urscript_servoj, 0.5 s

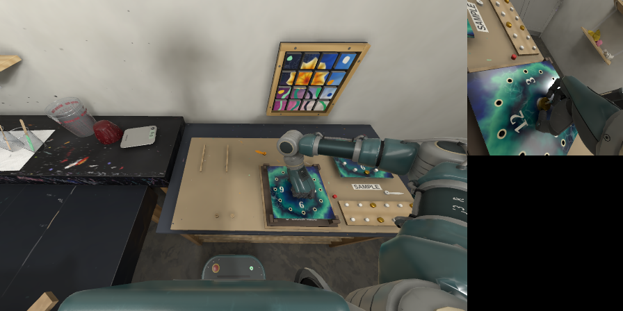R joints 80 51 -109 105 91 -100 -157, 379 -255 855, 0 1 -100, -85 -53 0, 18, tips 17 24 106, 17 70 107, 6 44 74, -10 40 66, -21 39 59. Torso joints 729. Base. Head 0 54. Camera 126 -4 1441, 59 0 -81, 0 -100 0
servoj([1.3981, 0.8986, -1.8960, 1.8241, 1.5946, -1.7470, -2.7459])
rq_move(208)
set_thumb([0.017, 0.024, 0.106])
set_index([0.017, 0.070, 0.107])
set_middle([0.006, 0.044, 0.074])
set_ring([-0.010, 0.040, 0.066])
set_little([-0.021, 0.039, 0.059])
set_torso([0.729])
set_base([0.000, 0.000, 0.0000])
set_head([0.0015, 0.9424])

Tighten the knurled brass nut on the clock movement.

servoj([1.3984, 0.8941, -1.8984, 1.8286, 1.5829, -1.7535, -2.7585])
rq_move(227)
set_thumb([0.017, 0.029, 0.106])
set_index([0.017, 0.065, 0.107])
set_middle([0.007, 0.044, 0.073])
set_ring([-0.010, 0.040, 0.065])
set_base([0.000, 0.000, -0.0001])
set_head([0.0013, 0.9407])
